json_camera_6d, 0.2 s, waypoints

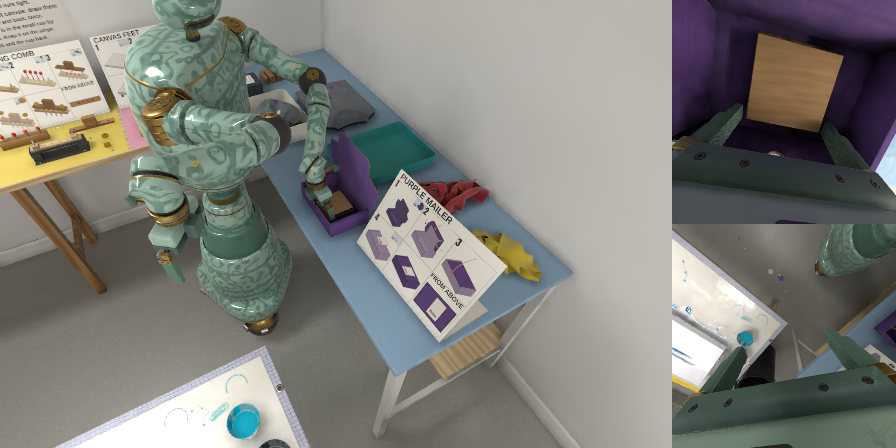R -301 61 814, 0 65 76, 15 -75 65, 110. L -44 -64 1407, 15 58 80, 48 67 -57, 110. Base. Camera 1058, 0 -65 -76
{"right": {"position": [-0.301, 0.061, 0.814], "rotation": [-0.988, -0.117, 0.096, 0.152, -0.748, 0.647], "gripper": 0.110}, "left": {"position": [-0.044, -0.064, 1.407], "rotation": [0.864, -0.469, 0.181, 0.481, 0.667, -0.569], "gripper": 0.110}, "base": [0.000, 0.000, 0.000]}

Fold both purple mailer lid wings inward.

{"right": {"position": [-0.301, 0.061, 0.814], "rotation": [-0.988, -0.117, 0.096, 0.152, -0.748, 0.647], "gripper": 0.110}, "left": {"position": [-0.044, -0.069, 1.403], "rotation": [0.864, -0.470, 0.181, 0.481, 0.666, -0.569], "gripper": 0.110}, "base": [0.000, 0.000, -0.001]}
